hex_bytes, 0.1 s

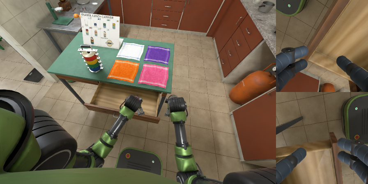R 214 754 322, 0 100 0, -28 0 -96, 48, tips 0 -33 146, 12 32 146, -12 32 147. L 19 779 339, 28 96 -3, -23 9 97, 44, tips 0 31 145, 12 -29 147, -12 -30 147. Base. Camera 1653, 0 85 53, 100 0 0

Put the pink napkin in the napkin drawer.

7DE7F47F77FC7FE7DF9F78008008008008008008008008007F48397CC7FC86F8B7A6C800800800800800800800800800800800800
